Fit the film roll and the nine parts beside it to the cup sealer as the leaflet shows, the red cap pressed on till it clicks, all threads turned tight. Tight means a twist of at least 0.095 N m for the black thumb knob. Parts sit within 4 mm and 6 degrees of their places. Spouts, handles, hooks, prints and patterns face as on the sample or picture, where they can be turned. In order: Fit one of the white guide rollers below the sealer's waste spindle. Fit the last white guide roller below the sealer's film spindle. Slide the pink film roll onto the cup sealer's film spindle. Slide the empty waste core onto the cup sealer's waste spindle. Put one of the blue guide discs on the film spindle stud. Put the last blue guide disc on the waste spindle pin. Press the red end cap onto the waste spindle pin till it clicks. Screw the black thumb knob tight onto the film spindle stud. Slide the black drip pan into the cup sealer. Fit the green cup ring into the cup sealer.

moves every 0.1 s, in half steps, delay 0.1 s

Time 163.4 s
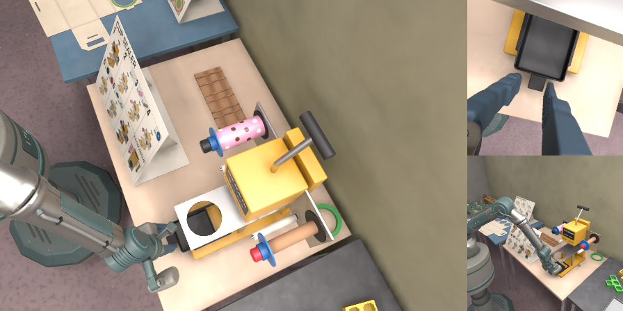C568 R472740274527596511541499409043e402605296

R484466491512498483500
R483484494514498480500
R486494496514500480500
R487498500514500480500
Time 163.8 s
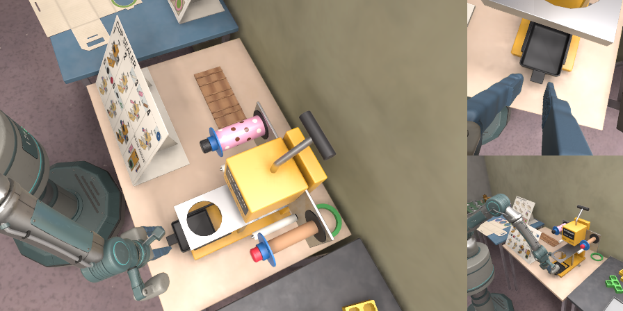C568 R469734272536592518542501409040e396600292

R487500501514500478500
R485502504513498475500
R483504503512500473500
R482506505513500471500
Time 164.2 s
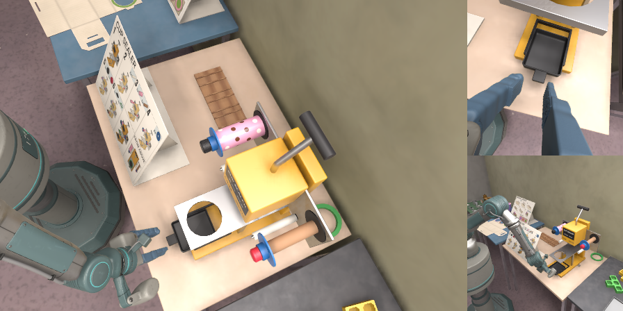C568 R467734272548584526543503410040e393601287

R482508507514502469500
R486512511513502466500
R492522518511502465500
R500526520508502471500
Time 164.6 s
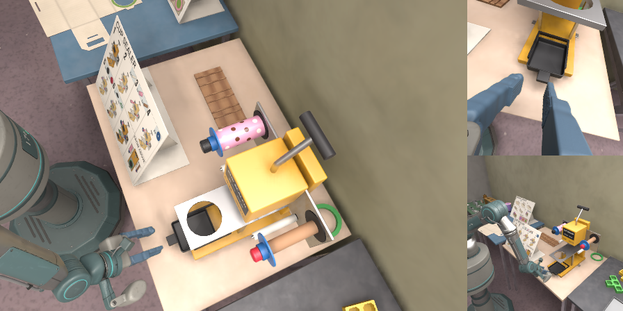C568 R464736274565569532542502409040e391606280

R509526519504502480500
R510516513503502488500
hold
hold
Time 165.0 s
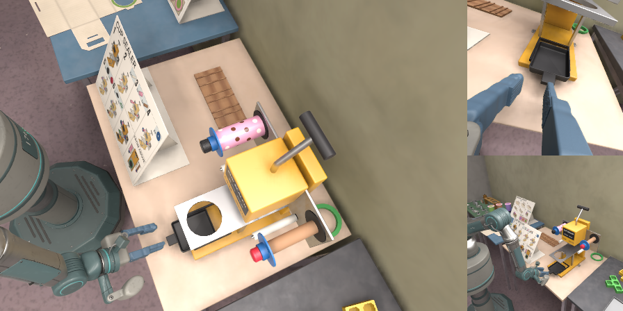C568 R465742277574558534541500409040e394615276

hold
R506498507
R515500511
R526500516499498502500
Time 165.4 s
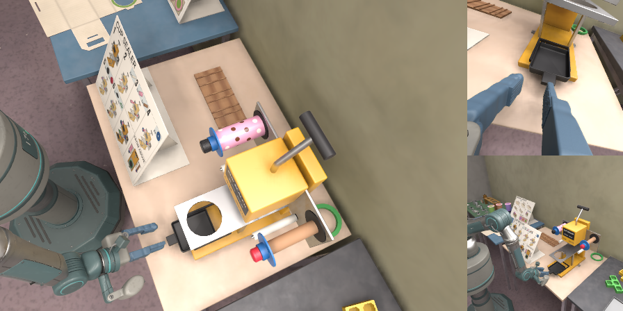C568 R466742278575557534541500409040e394615276

R532498517
R536496518
R532498517
R525498512
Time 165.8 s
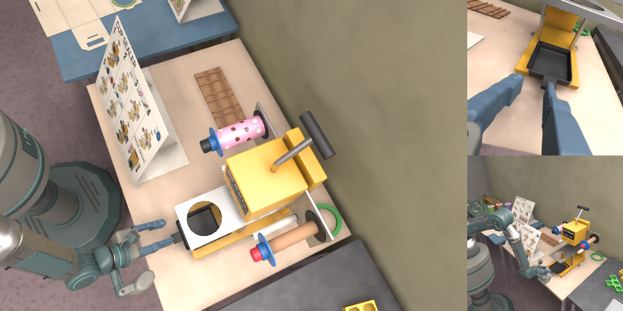C568 R472742281574558534542500409040e398616279

R516498509
R508496506
hold
hold
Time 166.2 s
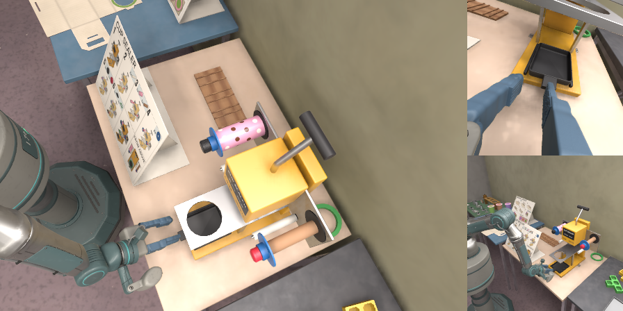C568 R476742283574558534542500409040e400617281

R483496494
R466494489500498500483
R444486488496490498500
R433476493491480496500
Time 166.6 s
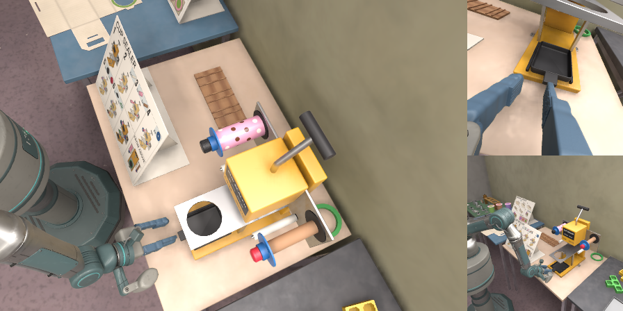C568 R472742281574558535543500410040e398616280

R428476502487472494500
R429484509485466494500
R430492516484462491500
R431494514484462491500
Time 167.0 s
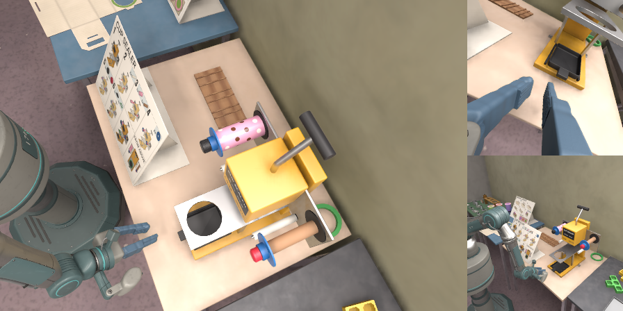C568 R458739282568559543559490420023e392612276

R430498515485462492500
R432500515482462493500
R432502515484464493500
R436500514486466493500
